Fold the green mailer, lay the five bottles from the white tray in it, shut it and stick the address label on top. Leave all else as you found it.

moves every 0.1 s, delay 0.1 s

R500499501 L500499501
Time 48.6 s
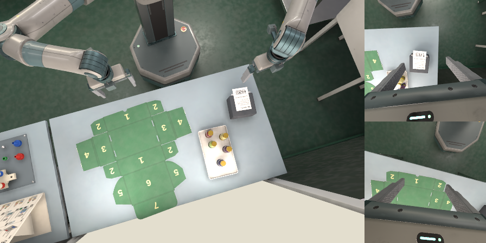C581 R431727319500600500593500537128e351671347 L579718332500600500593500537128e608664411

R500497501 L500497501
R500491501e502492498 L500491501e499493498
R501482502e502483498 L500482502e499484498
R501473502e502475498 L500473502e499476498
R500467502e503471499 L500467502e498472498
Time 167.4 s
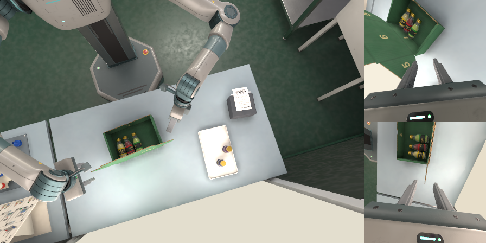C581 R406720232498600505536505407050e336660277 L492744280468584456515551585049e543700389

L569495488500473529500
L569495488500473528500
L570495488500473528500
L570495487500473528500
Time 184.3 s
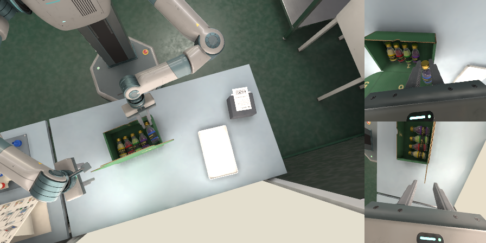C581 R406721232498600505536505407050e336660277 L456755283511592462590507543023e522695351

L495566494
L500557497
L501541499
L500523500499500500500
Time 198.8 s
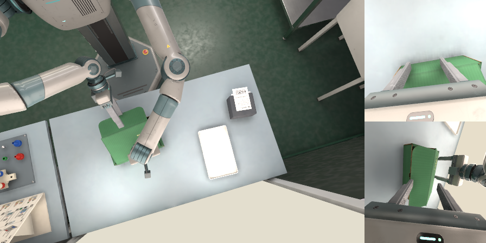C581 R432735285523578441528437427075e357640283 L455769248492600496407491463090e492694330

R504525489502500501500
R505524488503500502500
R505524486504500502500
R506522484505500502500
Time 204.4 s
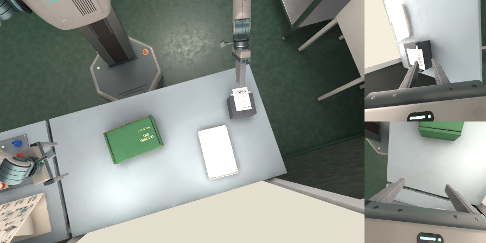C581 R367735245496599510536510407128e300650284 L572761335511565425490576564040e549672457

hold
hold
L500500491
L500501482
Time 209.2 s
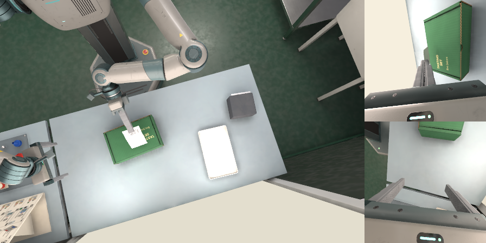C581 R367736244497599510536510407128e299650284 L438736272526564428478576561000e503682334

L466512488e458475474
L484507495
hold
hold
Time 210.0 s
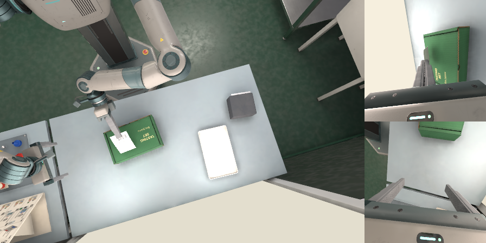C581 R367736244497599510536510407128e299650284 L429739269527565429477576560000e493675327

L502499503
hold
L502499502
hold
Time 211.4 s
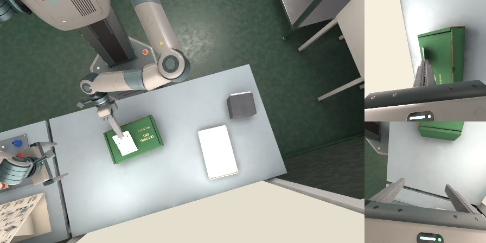C581 R367736244497599510536510407128e299650284 L429748271527565429477576560000e492683327

L498523508e491500496
L499522505e493502497
L500515504e497503499
L501508502500500500513e499503500
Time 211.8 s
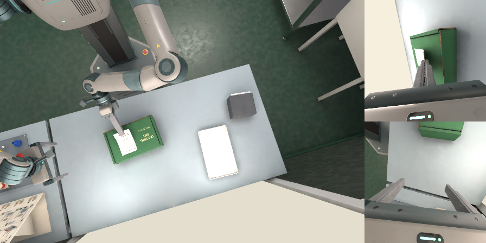C581 R367736245497599510536510407128e299650284 L428756273527564428477576560000e489684326

hold
hold
hold
L500498502
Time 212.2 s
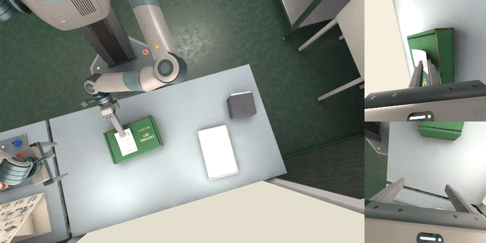C581 R367736244497599510536510407128e299650284 L428758273527564428477577560013e489684326

L498494507
L496490512
L494488516e495489496
L495487515e492479494
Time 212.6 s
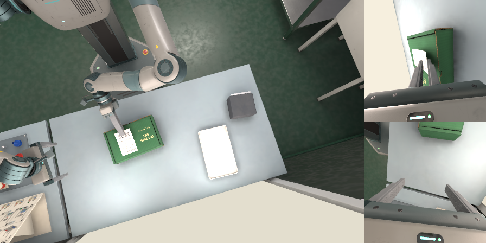C581 R367736244497599510536510407128e299650284 L427756275527564428477576560013e488683326

L500486502e497477496
L506488488e502480499
L509500481
L509513482
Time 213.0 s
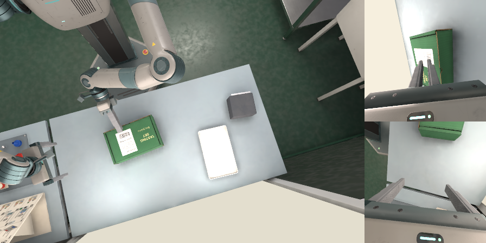C581 R367736245497599510536510407128e299650284 L427752275527564428477577560013e487676325

L506520489
L503519496
L500511500
hold
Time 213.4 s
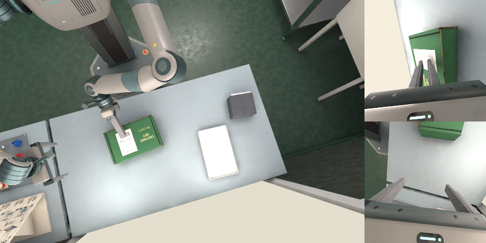C581 R367736244497599510536510407128e299650284 L429758271527565429477576560013e488680325

L500496501
L501491498
L507490484
L512493471
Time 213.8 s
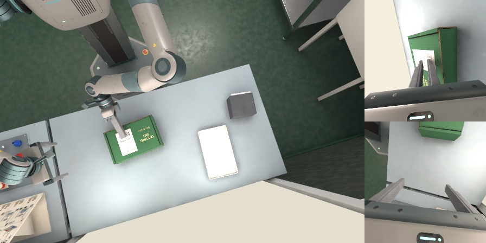C581 R367736244497599510536510407128e299650284 L429757270527564428477576560013e488678325

L512502473
L507508486
L503509496
L501503501
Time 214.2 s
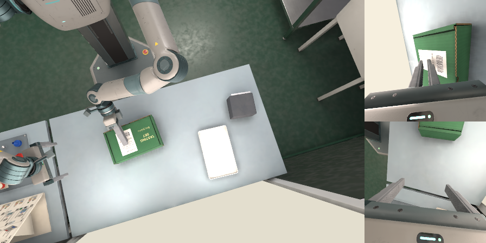C581 R367736244497599510536510407128e299650284 L432758262527565429477576560013e489679326

L501497501
L502492498
L507491484e502489500
L513493471
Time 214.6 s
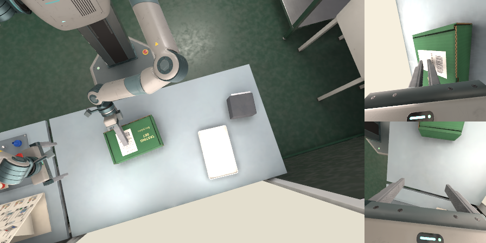C581 R367736244497599510536510407128e299650284 L432757261527565428477576560013e490677326

L512501474
L507508486
L502508496
hold
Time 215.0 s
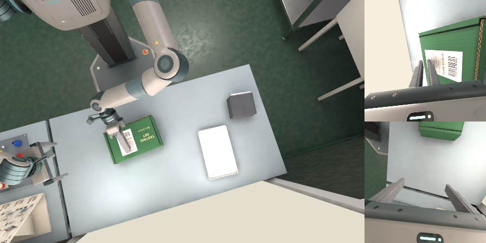C581 R367736244497599510536510407128e299650284 L436757253527565429477576560012e490677326

L500497501
L500490501
L499479503
L499469506
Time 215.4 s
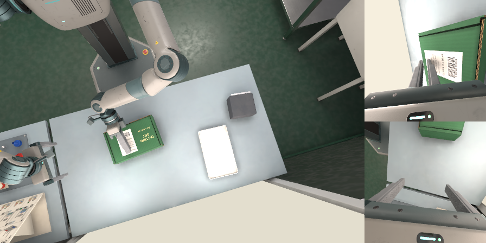C581 R367736244497599510536510407128e299650284 L435756253527565429477576560013e490675326

L498464508
L498465508
L499476506
L500487503
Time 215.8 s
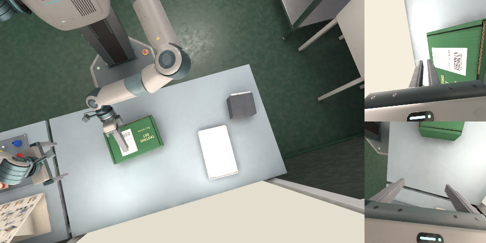C581 R367735245497599510536510407128e299650284 L435745255527564428477577560013e492668327

L500496502
hold
hold
hold
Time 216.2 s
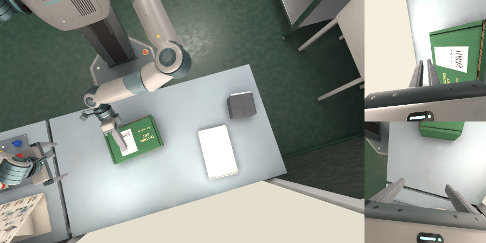C581 R367736244497599510536510407128e299650284 L435743255527564428477576560013e492668327

hold
L522493513500500500529e519492510
L543487525500500500540e541486523
L560482535500500501540e556481535
L563481538500500501540e560483542
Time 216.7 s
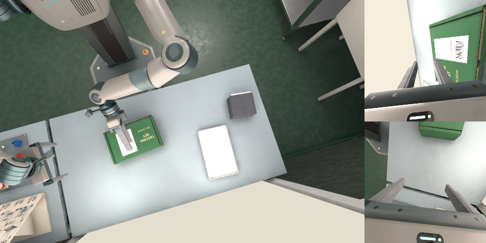C581 R367736244497599510536510407128e299650284 L446740262527564428477576560057e503663333

L564481538500500500540e558482546
L563481537500500500540e556484551
L562481537500499500531e555485556
L559483535e550488558
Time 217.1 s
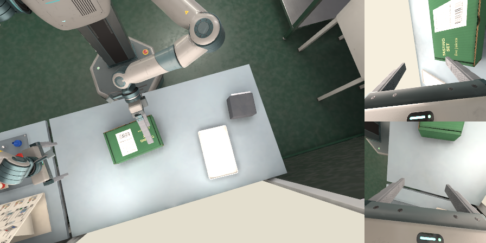C581 R367736245497599510536510407128e299650284 L468733274526564428477576560128e524657350

L541488525
L521493513
hold
hold
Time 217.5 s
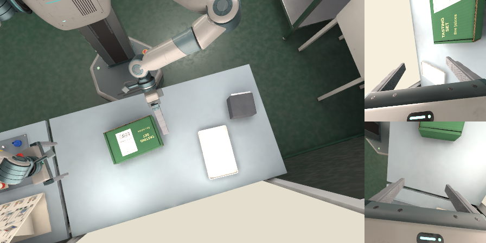C581 R367735245497599509536510407128e299650284 L479730280526564428477576560128e533655361

hold
hold
L500499502
hold
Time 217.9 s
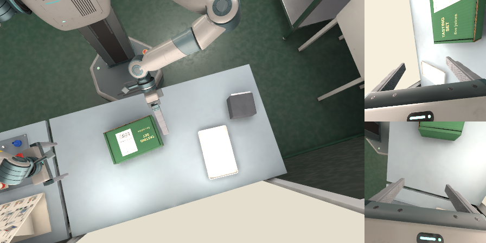C581 R367736245497599510536510407128e299650284 L479730280527565429477576560128e532655361

hold
hold
hold
hold
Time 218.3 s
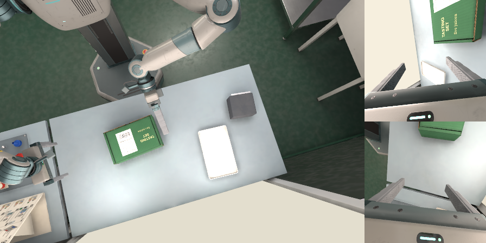C581 R367736244497599510536510407128e299650284 L479730280527565429477576560128e532655361

hold
hold
hold
hold
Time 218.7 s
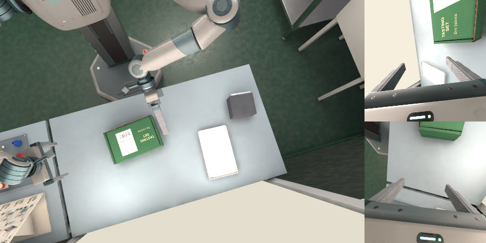C581 R367736245497599510536510407128e299650284 L479730280527565429477576560128e532655361

done
